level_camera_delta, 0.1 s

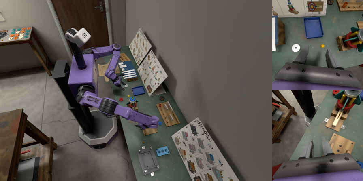R 55 1046 504, -45 83 33, 59 0 81, 31. L -76 1059 899, 59 81 -2, -2 -1 -100, 58. Base. Camera 1171, 3 78 63, 100 -4 0

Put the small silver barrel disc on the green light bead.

R500500500 L501539557501452501500 B500500500
